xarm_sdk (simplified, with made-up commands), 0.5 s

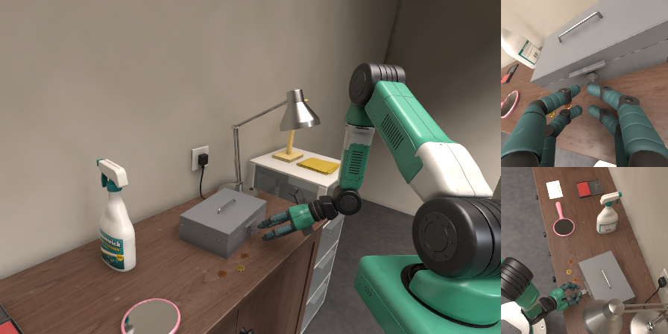R 256 -417 54, 79 -24 -57, -54 -70 -46, 9, tips 18 -13 146, 18 12 145, -18 12 145, -18 -12 145. Camera 472 326 534, -18 -92 -34, -98 16 10
arm.set_servo_cartesian([255.7, -416.8, 53.7, -141.2, -43.0, -66.5])
arm.set_gripper_position(60)
arm.move_thumb(18.3, -13.3, 145.9)
arm.move_index(18.4, 11.5, 145.5)
arm.move_middle(-18.4, 11.9, 145.2)
arm.move_ring(-18.4, -11.6, 145.4)

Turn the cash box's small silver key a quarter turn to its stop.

arm.set_servo_cartesian([258.7, -415.0, 38.3, -126.7, -12.5, -89.8])
arm.set_gripper_position(108)
arm.move_thumb(18.3, -16.1, 147.0)
arm.move_index(18.4, 15.8, 146.9)
arm.move_middle(-18.4, 15.8, 146.7)
arm.move_ring(-18.4, -16.0, 146.9)
